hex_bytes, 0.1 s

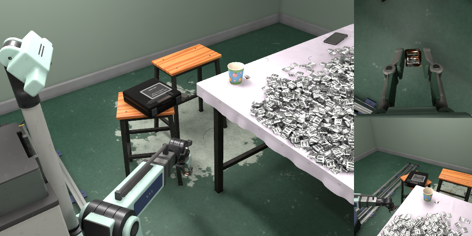R -35 1251 1360, 12 94 32, 93 0 -36, 27. Base. Camera 1542, -4 57 82, 100 6 0

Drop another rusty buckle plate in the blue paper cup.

7FF7F97E4800800800C39800800800
